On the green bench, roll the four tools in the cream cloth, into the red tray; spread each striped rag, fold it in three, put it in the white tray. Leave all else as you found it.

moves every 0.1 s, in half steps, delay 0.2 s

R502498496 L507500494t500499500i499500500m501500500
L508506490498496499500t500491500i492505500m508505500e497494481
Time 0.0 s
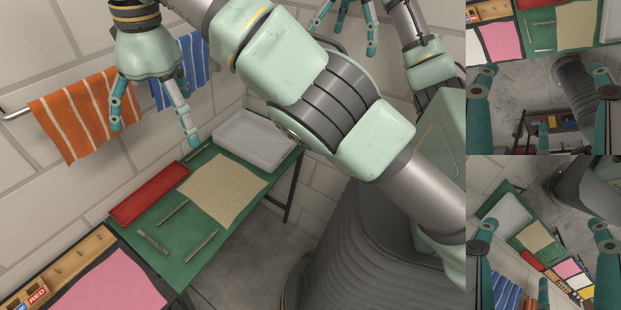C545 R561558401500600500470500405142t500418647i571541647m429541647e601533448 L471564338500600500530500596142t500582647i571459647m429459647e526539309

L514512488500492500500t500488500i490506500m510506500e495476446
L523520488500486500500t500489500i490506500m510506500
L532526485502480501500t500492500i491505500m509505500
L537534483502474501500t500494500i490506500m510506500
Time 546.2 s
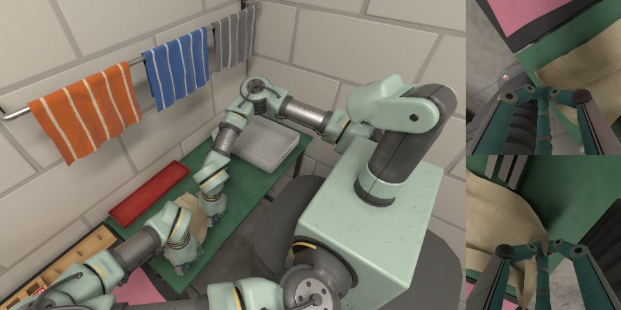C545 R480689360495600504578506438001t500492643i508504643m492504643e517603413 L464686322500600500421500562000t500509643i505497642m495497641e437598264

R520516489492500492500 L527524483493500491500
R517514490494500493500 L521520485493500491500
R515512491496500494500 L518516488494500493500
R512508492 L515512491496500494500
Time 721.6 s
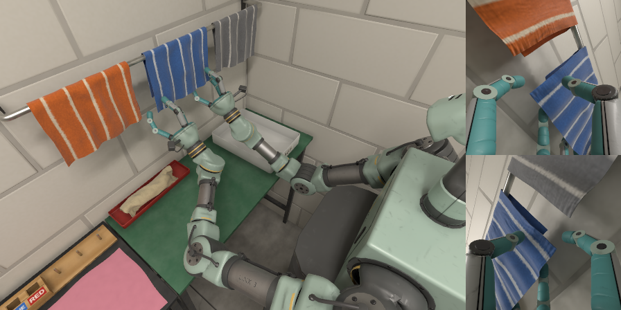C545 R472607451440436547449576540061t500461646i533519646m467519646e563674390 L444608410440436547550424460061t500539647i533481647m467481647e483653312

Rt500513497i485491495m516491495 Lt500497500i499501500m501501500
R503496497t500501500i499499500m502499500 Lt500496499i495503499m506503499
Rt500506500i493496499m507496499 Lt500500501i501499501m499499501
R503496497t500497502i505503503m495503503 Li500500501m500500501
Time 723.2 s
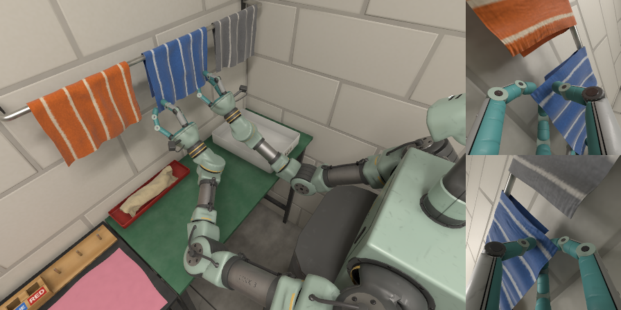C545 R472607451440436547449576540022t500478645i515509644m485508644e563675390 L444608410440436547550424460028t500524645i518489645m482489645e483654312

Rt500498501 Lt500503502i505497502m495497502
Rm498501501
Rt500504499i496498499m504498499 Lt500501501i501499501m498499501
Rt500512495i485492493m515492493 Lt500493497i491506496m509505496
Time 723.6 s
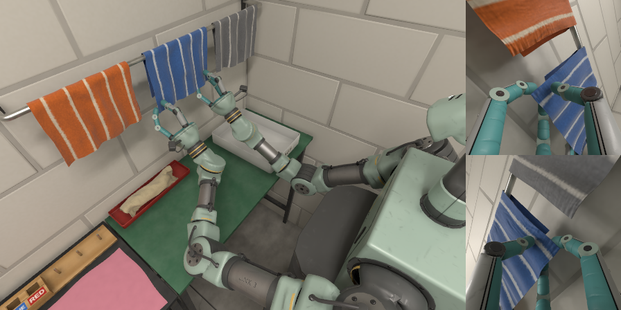C545 R473607450440436547449576539032t500475647i520512646m479512646e563675390 L445608410440436547550424460026t500523646i518490645m482490645e483654312

Rt500520491i476486486m524486486 L503496497t500497499i497502499m503502499
Rt500518492i478487487m522487487 Lt500490496i489507495m512507495
Rt500509497i490494495m510494495 Lt500501501i501499501m498499501
Rt500502500i498498500m502499501 Lt500494498i493504497m507504497
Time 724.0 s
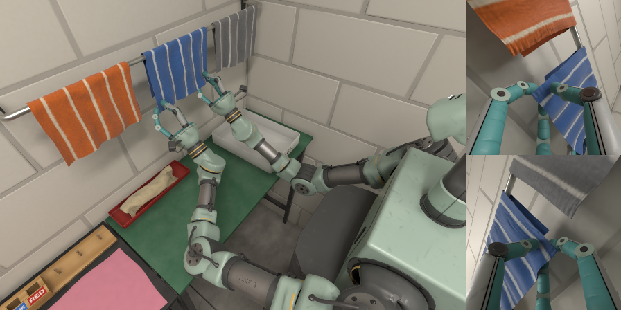C545 R473607450440436547449576539001t500488641i506504639m494503639e563675390 L445608410440436547550424460019t500519645i514492644m485491644e483654312

R503496497t500506498i493495497m506496498 Lt500503502i505497503m495497503
Rt500506498i494496498m506497498 Lt500493497i491505496m509505496
Rt500505499i496497499m504498499 Lt500484492i480511487m520511487
Rt500503499i499499500m501500500 Lt500480489i476514482m524514482
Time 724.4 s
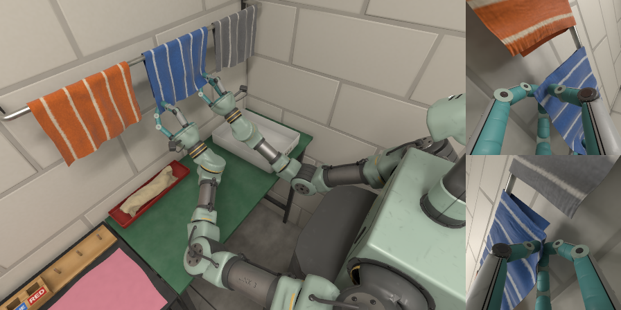C545 R473607450440436547449576540001t500488643i506504641m495503641e563675390 L445608410440436547550424460013t500516644i512493644m488493644e483654312

Rt500508497i493495496m507496496 Lt500480488i476514480m524514480
R503496497t500510495i490494494m510495494 L503496497497498501500i477513481m522513482
R504496495t500518490i481489486m519490486 Lt500480487i475515479m523514480
Rt500524484i474484476m526485477 Lt500479486i474515477m524515478
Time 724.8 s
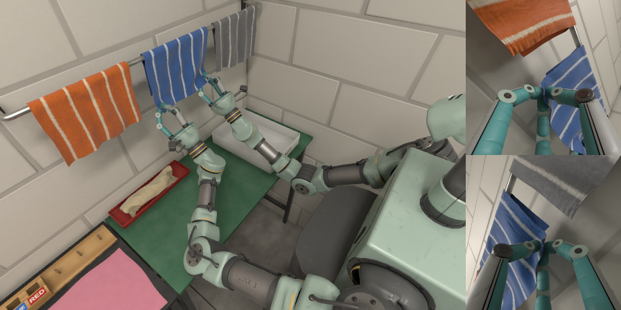C545 R473607450440436547449576540001t500488644i506504642m494503642e563675390 L445608410440436547550424460000t500510642i506496641m495497640e483654312

Ri474484477 L503496497500500500500
Rt500523485i475484478m525486479
Rt500524484i474484476m526485477 L502496496m525515478
R503496497t500525483i473483474m527485475
L502496496
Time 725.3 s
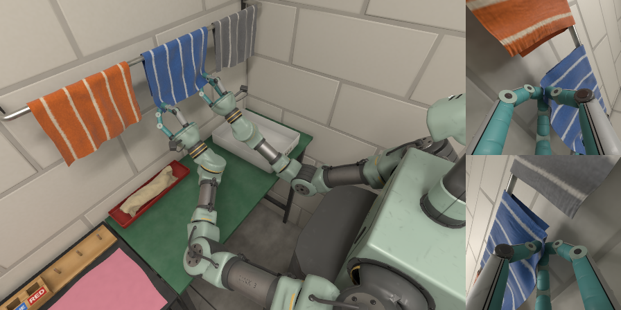C545 R473607450440436547449576539000t500489644i505504642m495503642e563675390 L445608410440436547551423461000t500510642i505497641m495497640e482654312

Ri472483474 L503496497
hold
hold
hold
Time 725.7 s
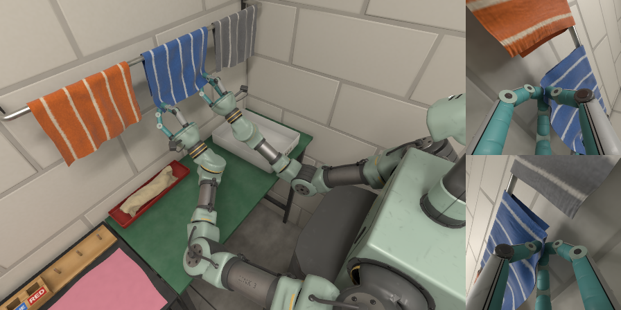C545 R473607450440436547449576539000t500490644i505504642m495503642e563675389 L445608410440436547551423461000t500510642i506497641m496497641e482654312

hold
Le488476503
Le476454501
Le469438502
Le471434503
Le475434507
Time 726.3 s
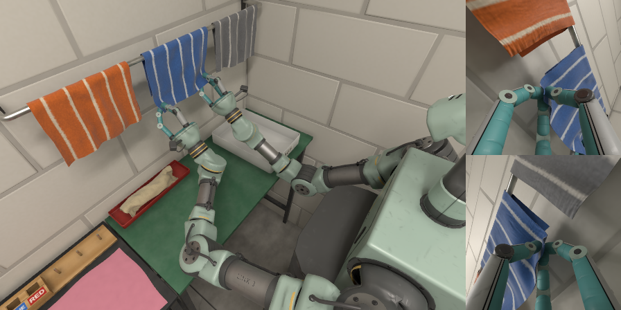C545 R473607450440436547449576540000t500490644i505504642m495503642e563675389 L445608410440436547551423461000t500510642i506497641m496497641e479648311

Le478432510
Lt500478486e484432513
Le489432517
Li474515476e493430521
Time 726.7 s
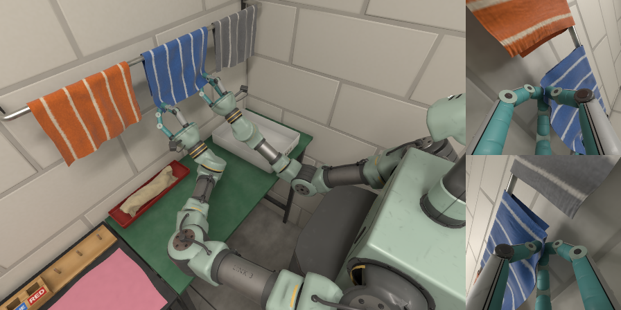C545 R473607450440436547449577539000t500490644i505504642m495503642e563675389 L445608410440436547551423461000t500510642i506497641m496497641e475637312

Li473516476m525515477e497434518
Lt500478485e501436522
Le506438526
Le511438531
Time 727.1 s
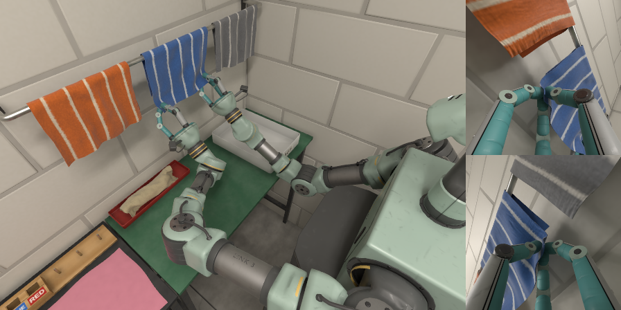C545 R473607450440436547449576540000t500490644i505504642m495503642e563675389 L445608410440436547551423461000t500510642i505497642m495497641e473625315

Le515442532
Le514456528
Re505496513
Re510496524
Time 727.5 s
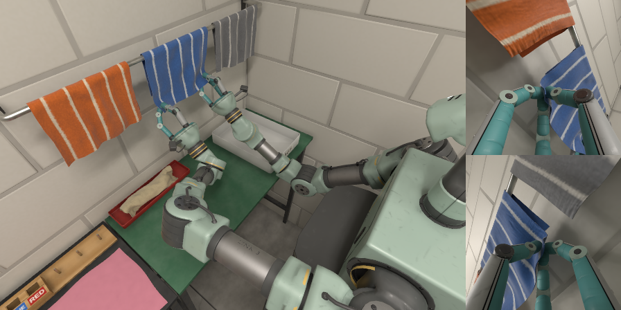C545 R473607450440436547449576540000t500490644i505504642m495503642e563675389 L445608410440436547551423461000t500510642i505497642m495497641e475615319

Re515492532
Re519490538
Re522488542
R503496497e523486549
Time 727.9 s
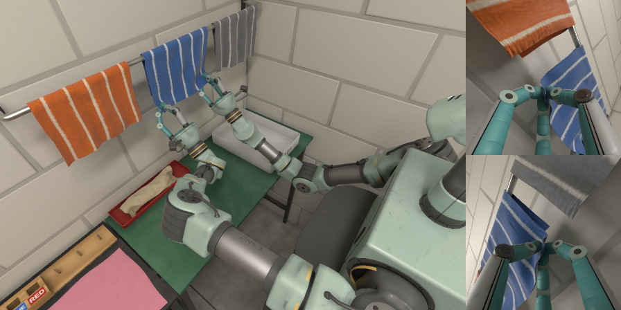C545 R473607450440436547449576540000t500490644i505504642m495503642e565675393 L445608410440436547551423461000t500510642i505497642m495497641e475613319

Re525482554
Re527476559
Re528470562
R503496497498500499500e527466564
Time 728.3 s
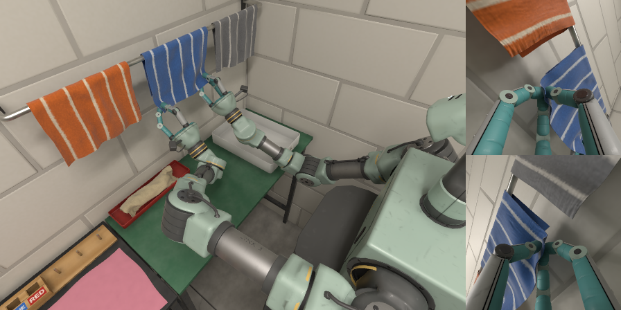C545 R473607450440435547449576540000t500490644i505504642m495503642e570673401 L445608410440436547551423461000t500510642i505497642m495497641e475613319

Re526460563
Re522456561
R501496498e519450558
Re516448555
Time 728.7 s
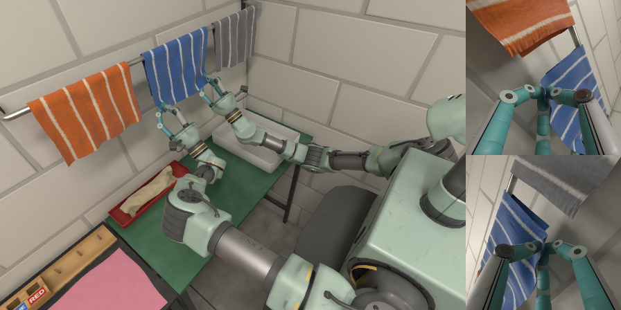C545 R473607450440436547449577539000t500490644i505504642m495503642e575667412 L445608410440436547551423461000t500510642i505497642m495497641e475613319

Re513444551
Re510442548
Re507438544
Re504436541
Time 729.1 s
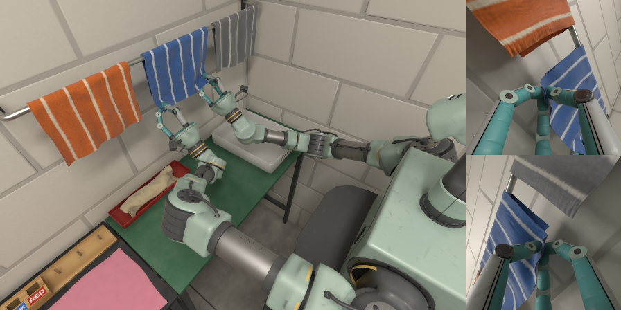C545 R473607450440436547449577539000t500490644i505504642m495503642e578658421 L445608410440436547551423461000t500510642i505497642m495497641e475613319

Re500436535
Re500436530
Re495434526
Re493432523
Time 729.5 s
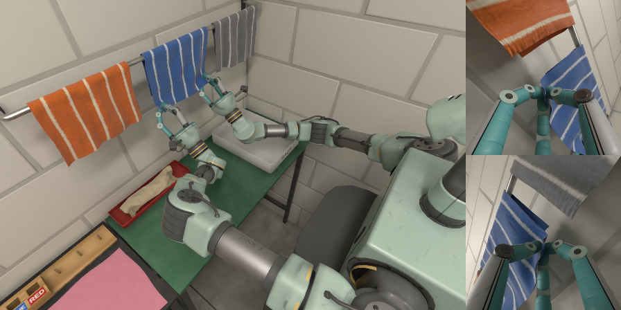C545 R473607450440436547449577539000t500490644i505504642m495503642e579648428 L445608410440436547551423461000t500510642i505497642m495497641e475613319

R502498496e490432519
Re487434514
R504498495499500497500e491446511 L504496495
R510496491496500494500e500462511 L508496490497500497500
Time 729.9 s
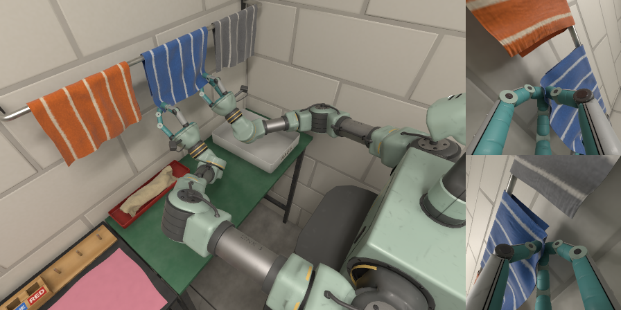C545 R473607450440436547449577539000t500490644i505504642m495503642e579636432 L445608410440436547551423461000t500510642i505497642m495497641e475613319

R517498485493500491500 L514498487493500491500
R525500478490500487500 L521498481491500485500
R531498474487500484500 L527498477488500482500
R535498469484500480500m527484475 L531498474484500480500
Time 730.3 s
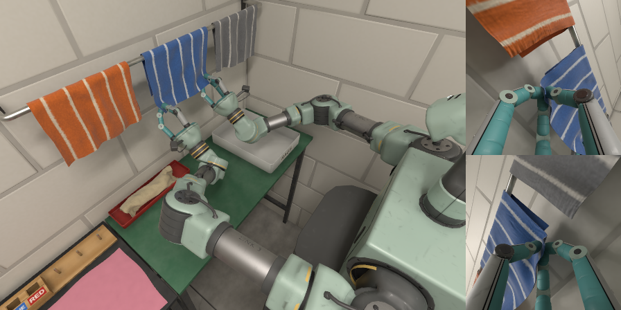C545 R475607448437440550453580537000t500490644i505504642m495503642e581631434 L447608409437440549547420463000t500510642i505497642m495497641e474612317

R537500468483500478500 L534496471483500480500
R538500466481500477500 L534498471481500477500
R538500466481500477500 L534498471483500478500e489474476
R537500468481500477500 L532498470483500478500
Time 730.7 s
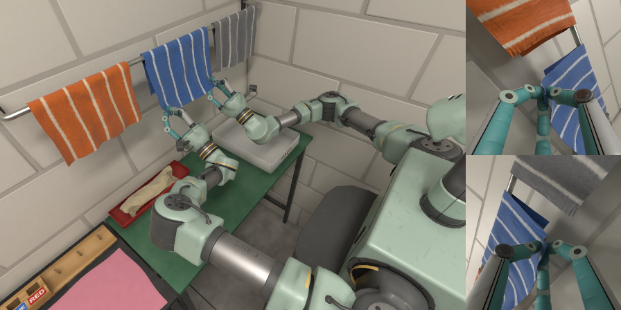C545 R481608444430454555463589528000t500490644i505504642m495503642e588629437 L452609404430454555537411472000t500510642i505497642m495497641e471608312

R537500468483500478500 L532498470483500478500
R537500468484500476500 L532500470481500477500
R536500465483500478500 L534498471481500477500
R536500467481500477500 L535498469483500478500
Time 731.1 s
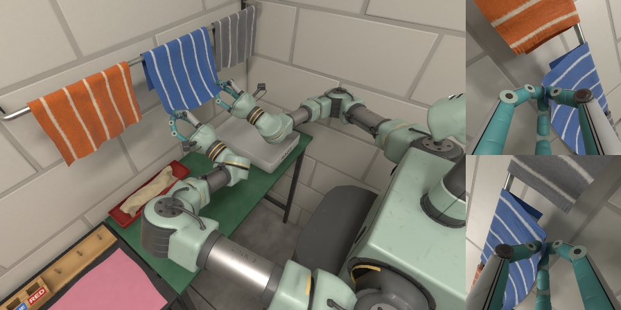C545 R488609438424472559478596517000t500490644i505504642m495503642e592627439 L458610399425471559523404483000t500510642i505497642m495497641e469604307

R536500467481500477500 L535498469484500476500
R534500466482500475500e503480503 L533500468484500476500e495486485
R534500466484500476500e497478501 L532500466481500477500
R532498466483500478500 L532500466481500477500
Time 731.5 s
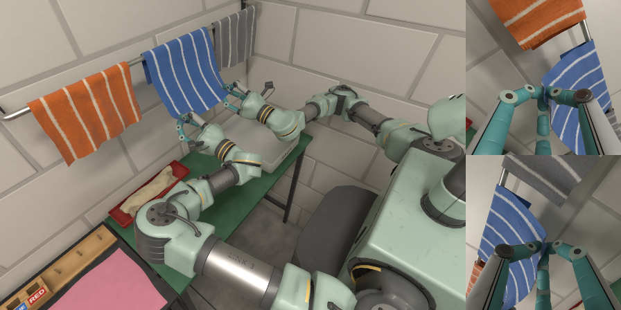C545 R493610433422487561490599508000t500490644i505504642m495503642e594625440 L463610395422486561511401491000t500510642i505497642m495497641e468603304

R532500466481500477500 L532500466481500477500
R531498463481500477500 L532500466481500477500
R531498463481500477500 L530500465483500478500
R529498462481500477500 L531500463483500478500e502470490
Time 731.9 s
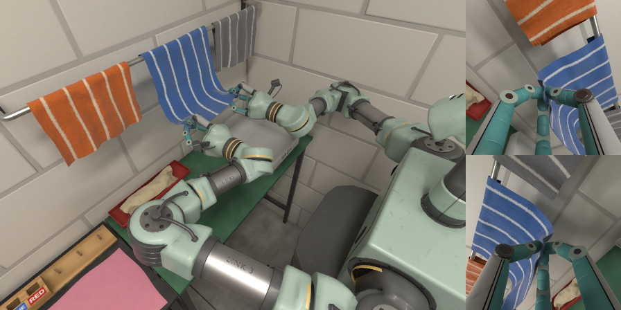C545 R499611428421504562503600497000t500490644i505504642m495503642e593622440 L468611390422504562497400503000t500510642i505497642m495497641e467600302

R526500463482500475500 L530500465483500478500e503458488
R526500463482500475500e480458496 L528498464481500477500
R526498465482500475500e484446497 L528498464482498475500
R526498463481500477500e484440496 L526498463482498475500i473516475e504474491
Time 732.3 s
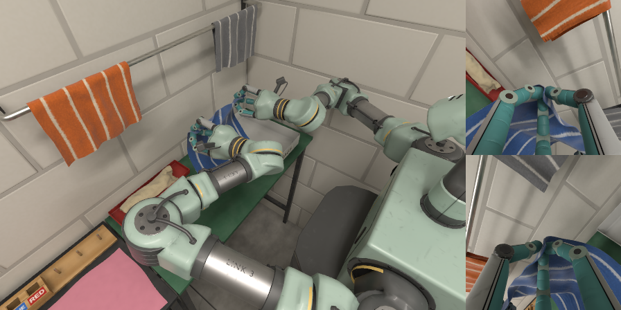C545 R504612421423524560519597485000t500490644i505504642m495503642e590617440 L473613383424523561482403514000t500509642i505497642m495497641e468594300

R524500463481502477500 L524498463482500475500e505464483
R521500461481502477500 L521500461481500477500e502464475
R518500462483500478500 L518500462481500477500m526516477
R516498463483500478500 L517500464483500480500
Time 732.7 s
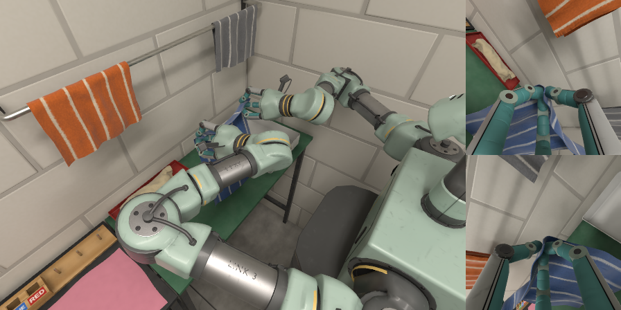C545 R507613416427538557530592476000t500490644i505504642m495503642e588606439 L477613378427537558470407523000t500510642i505497642m495497641e468587297

R516498468486500481500 L515498469486500481500
R513498475489500485500 L513498475489500485500m526516476
R510498482491500490500 L508498482t500477485
R505498489 L507498490495500496500
